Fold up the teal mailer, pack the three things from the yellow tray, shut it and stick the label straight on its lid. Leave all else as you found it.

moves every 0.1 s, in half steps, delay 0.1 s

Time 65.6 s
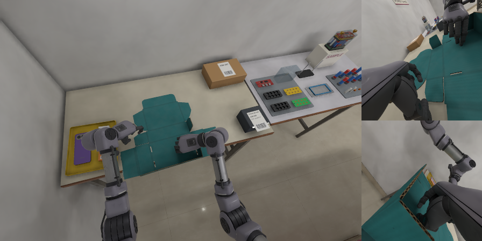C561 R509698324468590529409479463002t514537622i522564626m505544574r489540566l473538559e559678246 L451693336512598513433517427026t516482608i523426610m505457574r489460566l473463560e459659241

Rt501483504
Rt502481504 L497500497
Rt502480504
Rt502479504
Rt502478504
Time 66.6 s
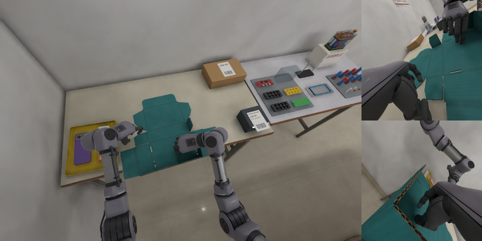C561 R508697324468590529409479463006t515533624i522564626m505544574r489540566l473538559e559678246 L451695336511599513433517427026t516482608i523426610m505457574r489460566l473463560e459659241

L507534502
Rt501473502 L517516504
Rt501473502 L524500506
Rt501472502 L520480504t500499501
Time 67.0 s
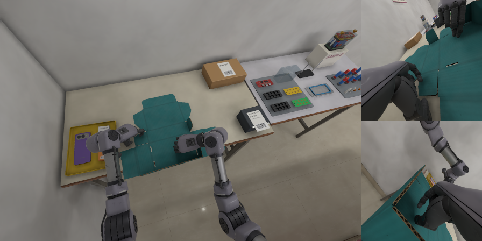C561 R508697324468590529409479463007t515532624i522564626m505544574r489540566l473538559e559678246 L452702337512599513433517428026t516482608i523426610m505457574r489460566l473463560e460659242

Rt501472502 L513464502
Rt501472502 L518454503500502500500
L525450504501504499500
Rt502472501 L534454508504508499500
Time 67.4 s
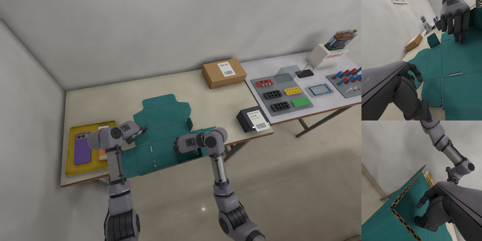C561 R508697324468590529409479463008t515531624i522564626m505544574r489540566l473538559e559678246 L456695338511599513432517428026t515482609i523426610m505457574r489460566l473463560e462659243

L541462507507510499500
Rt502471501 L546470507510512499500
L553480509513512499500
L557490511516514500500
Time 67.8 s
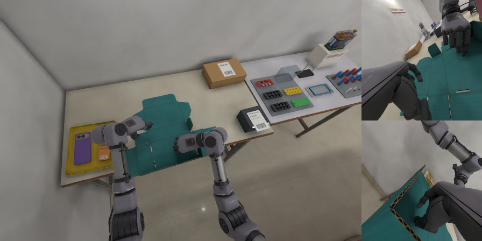C561 R508697324468590529409479463009t515530623i522564626m505544574r489540566l473538559e559678246 L464686340513598517427521434025t515481609i523426610m505457574r489460566l473463560e466658244

L557500511517514498500
Rt502473502 L553512509516514497500
L549522507514514495500
L537534505512512492500
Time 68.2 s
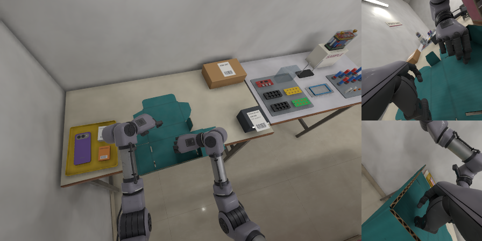C561 R508697324467590529409479463010t515529623i522564626m505544574r489540566l473538559e559678246 L476686343516595528421529446025t515481609i523426610m505457574r489460566l473463560e471660244

L525542502510512491500
Rt502474503 L520544501510512491500
L515538502512510492500
L510524502
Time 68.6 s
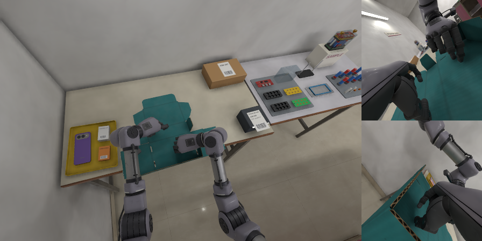C561 R508697324467590529409479463009t515529623i522564626m505544574r489540566l473538559e559678246 L482694345524591534419538456025t515481609i523426610m505457574r489460566l473463560e472661243

L504502499
L501470499497498505500
L497446497492498512500
L486432496490500516500
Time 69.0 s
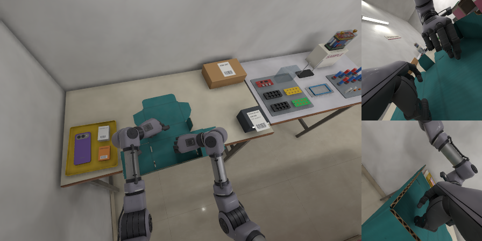C561 R508697324467590529409479463009t515530624i522564626m505544574r489540566l473538559e559678246 L483694345525590535418539459025t515481609i523426610m505457574r489460566l473463560e472661243

L471428494487502519500
L447432488486506523500
L431440486487510525500
L437452486489508521500
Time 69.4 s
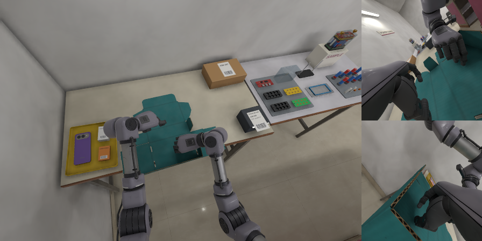C561 R508697324467590529409479463008t515530624i522564626m505544574r489540566l473538559e559678246 L476679343512595527412523457025t515481609i523426610m505457574r489460566l473463560e471653248

L451464490490506516500
Rt501474501 L479484494495504510500
L495494497
hold
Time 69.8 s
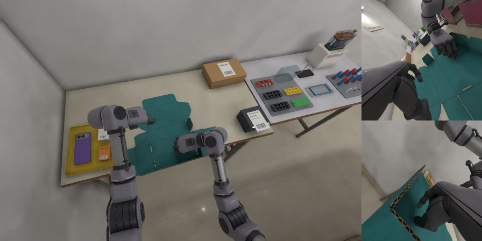C561 R508697324468590529409479463009t516530624i522564626m505544574r489540566l473538559e559678246 L464671341501598521408509461025t515481609i523426610m505457574r489460566l473463560e466644251

hold
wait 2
Rt502475503 L504502499
L507504499
hold
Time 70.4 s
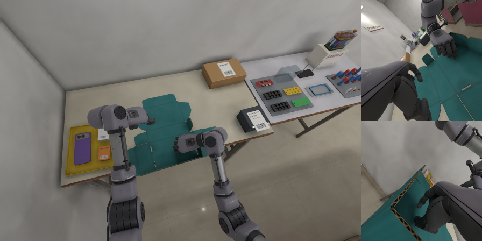C561 R508697324467590529409479463009t515530623i522564626m505544574r489540566l473538559e559678246 L465671341501598521408509461025t515481609i523426610m505457574r489460566l473463560e467644251

hold
Rt502475503
hold
Li500500501
Lt500503505i500495507
Lt500512512i501485514
Lt500523514i502476513
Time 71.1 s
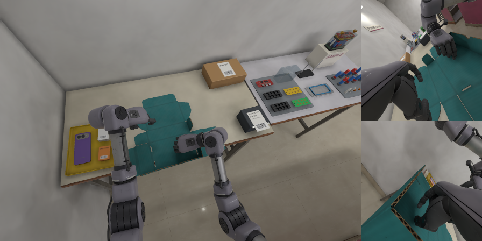C561 R508697324468590529409479463008t515531624i522564626m505544574r489540566l473538559e559678246 L465671341501598521408509461029t515483612i524422615m505457574r489460566l473463560e467644251

Lt500526508i502480507
Li501487501
hold
Lt500503499
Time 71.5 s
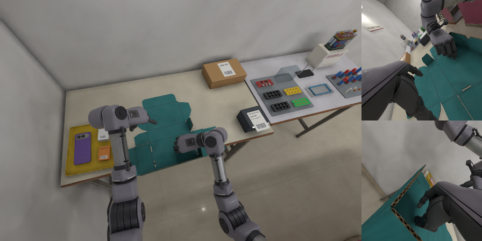C561 R508697324468590529409479463008t515531624i522564626m505544574r489540566l473538559e559678246 L465671341501598521408509461069t515510623i526396625m505457574r489460566l473463560e467644251

hold
Rt502474502 Lt500501500
hold
hold
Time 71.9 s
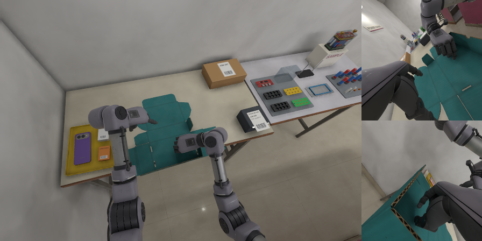C561 R508697324468590529409479463008t515531624i522564626m505544574r489540566l473538559e559678246 L465671341501598521408509461072t515513623i526395625m505457574r489460566l473463560e467644251

hold
hold
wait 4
L489522496498490494500t500498501i500502501
L476542491494478490500t500494501i500506501
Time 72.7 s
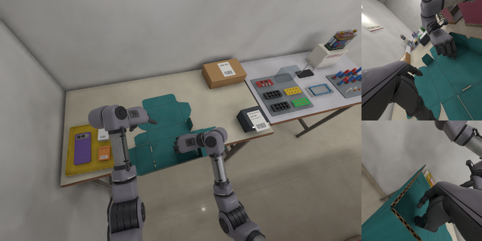C561 R508697324468590529409479463008t515531624i522564626m505544574r489540566l473538559e559678246 L465671341501598521409510460071t515512623i526395625m505457574r489460566l473463560e467644251

Rt502474502 L470554487492474488500t500492501i499508501
L468554488492472488500t500490501i499509500
L467556489492472488500t500490500i499509499
L469554490492472488500t500490495i499510494
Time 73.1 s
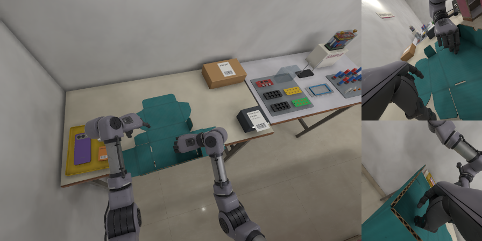C561 R508697324467590529409479463008t515530624i522564626m505544574r489540566l473538559e559678246 L458683339506599516420514442055t515502625i525407626m505457574r489460566l473463560e463652247

L471552488492474488500t500489490i499510490
L476542491495478491500t500490486i499510487
L488524495498488494500t500490489i499509490
L497510497t500498500i500502499r500500499
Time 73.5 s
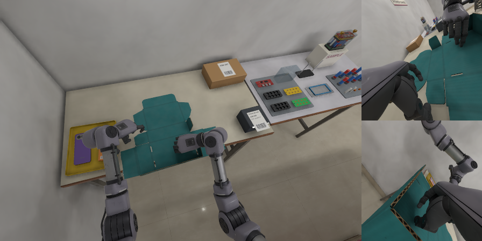C561 R508697324467590529409479463009t515530624i522564626m505544574r489540566l473538559e559678246 L452693337511599512433517428033t516487613i524421613m505457574r489460566l473463560e460658243

Lt500491499i499508497m500500497r500500497l500500498
Lt500499497i500501498m500500499r500500499l500500499
Li500501498m500500501r500500501l500500501
Lt500501498i500498500l500500501
